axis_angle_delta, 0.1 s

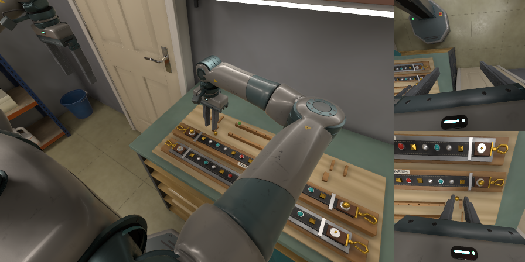R 600 -12 83, -1 0 -100, 19 98 0, 27. L 401 398 334, 0 0 -100, 0 100 0, 128. Base. Camera 118 -285 666, 54 39 -74, 51 -86 -8

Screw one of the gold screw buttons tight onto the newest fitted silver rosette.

right position: 1.7 -0.9 -2.0; rotation: 0.00 -0.04 1.00 12.8
base: 0.0 0.0 0.0
